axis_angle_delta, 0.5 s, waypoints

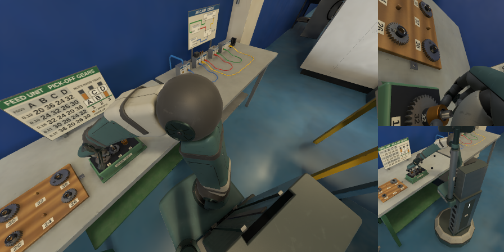R 433 340 929, 23 -12 -96, 47 88 0, 12, tips 17 28 107, 17 65 108, 7 45 63. Base. Camera 4 133 1462, 53 -33 -78, -53 -85 0

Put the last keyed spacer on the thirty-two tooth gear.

position: -0.1 0.1 -0.1; rotation: -0.74 0.58 0.34 0.1; gripper: 1.7; thumb: -0.1 -0.4 0.0; index: -0.1 0.4 0.0; middle: 0.0 0.0 0.0
base: 0.0 0.0 0.0
